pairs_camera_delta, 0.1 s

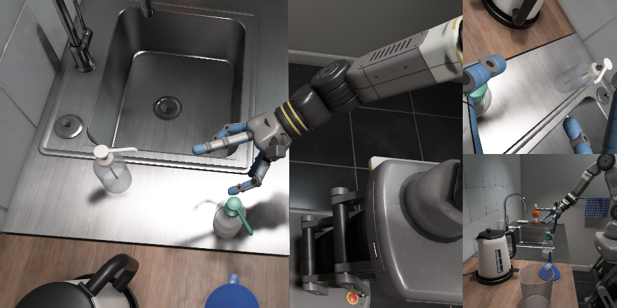R -13 21 606, -79 54 30, -38 -80 46, 77, tips 0 -48 124, 92 0 112, 0 43 124, -94 0 111. Camera 1681, 10 -42 -90

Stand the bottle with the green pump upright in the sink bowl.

position x=+40 y=+18 z=+20 rotation rx=+4.0 ry=-4.4 rz=-6.3 grip=+14 thumb thumb_x=+0 thumb_y=-3 thumb_z=-1 index index_x=+5 index_y=+0 index_z=-3 middle middle_x=+0 middle_y=+7 middle_z=-1 ring ring_x=-3 ring_y=+0 ring_z=-2
